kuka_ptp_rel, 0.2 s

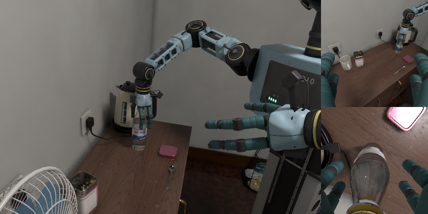R joints 36 104 -61 111 -88 64 110, 331 -490 143, 0 -1 -100, 17 99 -1, 85, tips 18 -52 130, 19 49 131, -19 47 131, -19 -55 131. L joints 49 45 -23 108 -70 72 -123, 481 89 449, 15 -92 -35, -99 -17 1, 112, tips 19 66 131, 19 -66 131, -19 -66 131, -19 66 131. Torso joints 767. Camera 864 367 679, -54 -73 -42, -82 56 8

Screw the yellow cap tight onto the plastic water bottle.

R: GRIP(80.9)
R: SET_index({index_x 0.0, index_y -1.3, index_z -0.3})
R: SET_ring({ring_x 0.0, ring_y 2.6, ring_z -0.5})
